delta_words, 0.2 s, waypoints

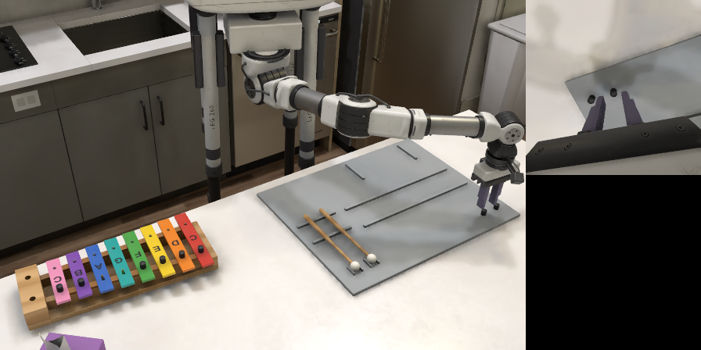R 586 985 1240, -1 100 -1, -90 -1 -43, 30. Base. Camera 1041, 0 59 81, 100 0 0

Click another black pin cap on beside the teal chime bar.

R down 3 B500500500
